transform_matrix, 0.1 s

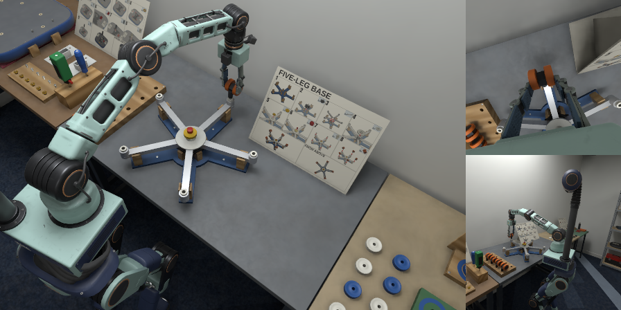R 696 -158 167, 0 0 -100, -20 -98 0, 52. Base. Camera -228 -565 1091, 55 23 -80, 43 -90 4
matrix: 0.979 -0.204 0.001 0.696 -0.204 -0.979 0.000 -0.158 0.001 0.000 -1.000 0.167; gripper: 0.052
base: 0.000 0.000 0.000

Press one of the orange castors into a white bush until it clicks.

matrix: 0.979 -0.203 0.002 0.696 -0.203 -0.979 0.000 -0.158 0.002 0.000 -1.000 0.159; gripper: 0.043
